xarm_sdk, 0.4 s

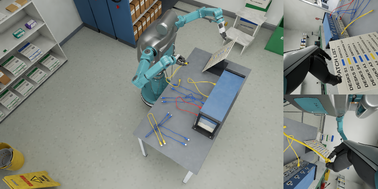R 409 -210 1262, 71 34 -62, -42 91 1, 1, tips 12 36 124, 17 59 125, 7 45 62. L 539 326 1181, 50 27 -82, -48 88 0, 46, tips 15 -5 124, 15 -88 126, 6 -44 74. Base. Camera 812 -1204 2526, -36 38 -85, 82 57 -9
right.set_servo_cartesian([409.4, -209.8, 1262.2, 179.4, 51.8, -155.4])
right.set_gripper_position(8)
right.move_thumb(11.9, 35.8, 123.6)
right.move_index(17.0, 58.6, 125.3)
right.move_middle(6.8, 44.8, 62.4)
left.set_servo_cartesian([538.7, 325.6, 1181.0, -179.9, 34.5, -151.2])
left.set_gripper_position(407)
left.move_thumb(15.4, -5.0, 124.5)
left.move_index(14.9, -88.4, 125.7)
left.move_middle(6.4, -43.5, 74.2)
base.move(0.0, 0.0, 0.0)

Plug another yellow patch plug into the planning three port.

right.set_servo_cartesian([425.4, -286.8, 1202.8, 179.9, 46.2, -162.3])
right.set_gripper_position(0)
right.move_thumb(17.8, 60.3, 114.2)
right.move_index(20.4, 34.1, 113.8)
right.move_middle(6.8, 44.9, 63.2)
left.set_servo_cartesian([538.6, 325.7, 1180.8, -180.0, 34.5, -151.2])
left.set_gripper_position(404)
left.move_index(15.3, -87.8, 125.8)
left.move_middle(6.4, -43.5, 74.3)
